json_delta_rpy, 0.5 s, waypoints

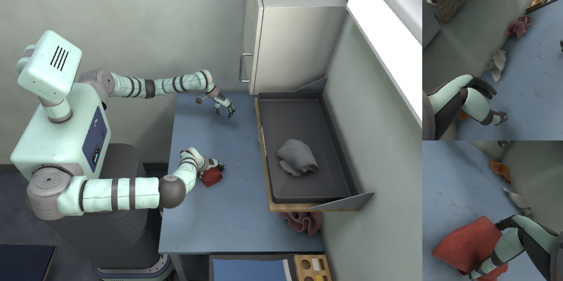R 461 90 19, -4 -3 -100, 87 48 -5, 81, tips 13 -11 103, 17 88 105, 4 89 106. L 523 337 132, 0 0 -100, -97 23 0, 39, tips 12 -13 105, 18 -65 106, 3 -65 105. Base. Camera 488 -590 1072, -2 63 -77, 100 0 -2

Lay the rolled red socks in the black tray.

{"right": {"position": {"x": -1.0, "y": -1.2, "z": -3.9}, "rotation": {"roll": 1.0, "pitch": -1.7, "yaw": -0.1}, "thumb": {"thumb_x": -0.3, "thumb_y": 0.8, "thumb_z": 0.4}, "index": {"index_x": 0.0, "index_y": 0.8, "index_z": 0.1}, "middle": {"middle_x": 0.0, "middle_y": -0.3, "middle_z": -0.1}}, "left": {"position": {"x": 0.1, "y": 0.0, "z": -0.1}, "thumb": {"thumb_x": 0.1, "thumb_y": 0.3, "thumb_z": 0.0}, "index": {"index_x": 0.0, "index_y": -0.2, "index_z": 0.0}, "middle": {"middle_x": 0.0, "middle_y": 0.5, "middle_z": 0.3}}}
